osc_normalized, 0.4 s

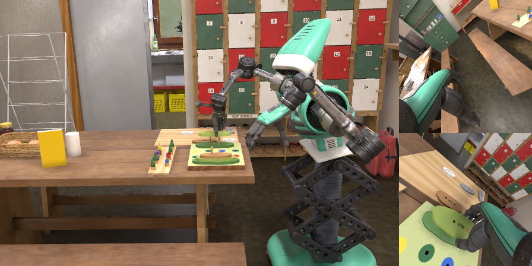R 480 -231 99, 1 0 -100, -6 -100 0, 54, tips 15 12 124, 22 81 126, 4 81 125, -12 80 122, -28 77 110. L 374 544 285, -1 0 -100, -100 0 1, 96, tips 15 12 123, 21 -106 124, 4 -106 125, -13 -107 122, -28 -104 102. Base. Camera 626 1753 693, -3 -96 -29, -100 4 -3

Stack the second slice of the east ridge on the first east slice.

[0.001, 0.000, -0.012, 0.000, 0.000, 0.000, 0.19, 0.000, 0.000, 0.000, 0.000, 0.000, 0.000, 0.000, 0.000, 0.000, 0.000, 0.000, 0.000, 0.000, 0.000, 0.000, 0.000, 0.000, 0.000, 0.000, 0.000, 0.000, -1.00, 0.000, 0.000, 0.000, 0.000, 0.000, 0.000, 0.000, 0.000, 0.000, 0.000, 0.000, 0.000, 0.000, 0.000, 0.000, 0.000, 0.000, 0.000]
